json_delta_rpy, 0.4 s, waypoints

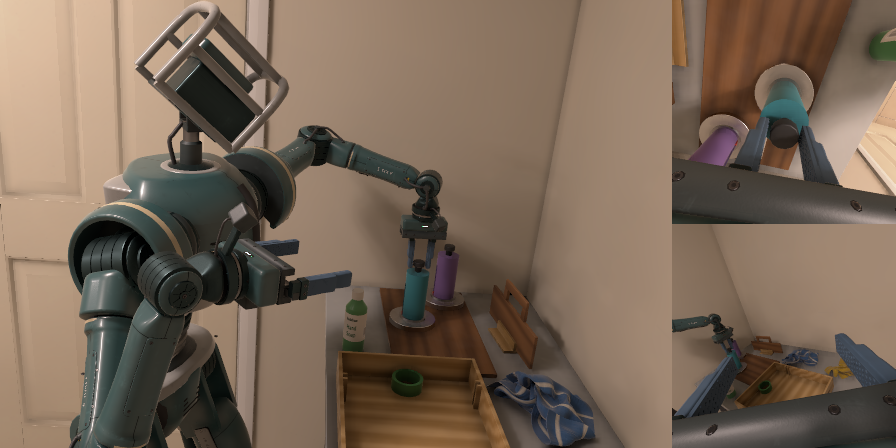R 336 -203 1269, 56 83 -7, 83 -56 -1, 110. L 352 575 980, 0 0 -100, -93 -37 0, 35. Base. Camera 602 -992 1619, -28 90 -33, 95 32 7

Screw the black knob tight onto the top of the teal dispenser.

{"right": {"position": {"x": 0.3, "y": -0.1, "z": -0.2}}, "left": {"position": {"x": 0.1, "y": 0.0, "z": 0.0}, "rotation": {"roll": 0.0, "pitch": 0.0, "yaw": 52.7}}, "base": {"forward": -0.2, "left": 0.0, "turn_left": 0.0}}
